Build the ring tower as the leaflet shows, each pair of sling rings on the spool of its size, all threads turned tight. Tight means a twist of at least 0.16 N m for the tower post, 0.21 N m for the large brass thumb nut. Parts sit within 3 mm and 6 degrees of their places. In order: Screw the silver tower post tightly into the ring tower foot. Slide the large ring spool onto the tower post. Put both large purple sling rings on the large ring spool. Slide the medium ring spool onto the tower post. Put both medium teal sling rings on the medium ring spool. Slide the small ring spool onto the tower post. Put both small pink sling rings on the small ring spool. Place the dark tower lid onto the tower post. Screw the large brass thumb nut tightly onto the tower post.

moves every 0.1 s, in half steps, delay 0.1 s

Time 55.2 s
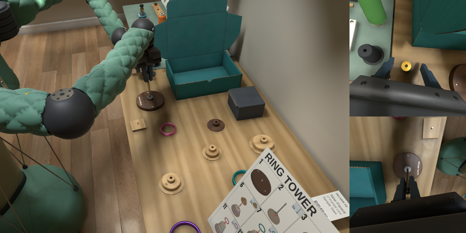C542 R464674499500600500412500452022e429609377 L465696550558581504508500400070e365619648

hold
hold
R499498496497494497500
R501498491489480493500
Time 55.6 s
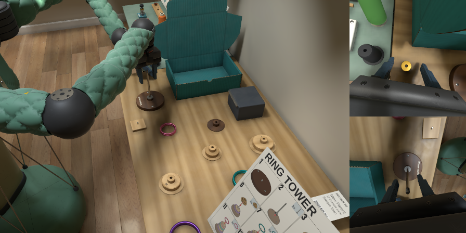C542 R464674499500600500413500452050e429609378 L465696550558581504508500400070e365619648

R503498490483462487500
R504496494476444479500
R505496496473430471500
R503494501475424464500
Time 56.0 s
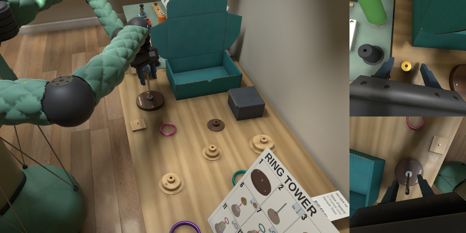C542 R465674498515598487434500425050e430603382 L465696550558581504508500400070e365619648

R499498503480428462500
R499504503486434467500
R498520501493438475500e497492484
R499544503499442485500e499518473
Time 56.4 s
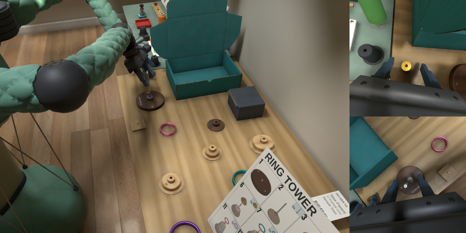C542 R466676499545589491481499402050e428594383 L465696550558581504508500400070e365619648

R499564503501448496500e502540476
R498570501501454497500e503548478
R496562501502466499500e503544484
R496546499500482500500
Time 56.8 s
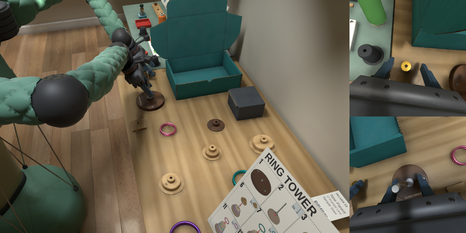C542 R466690499549587509518499402050e428598376 L465696550558581504508500400070e365619648

R497532499500494500500
hold
hold
hold
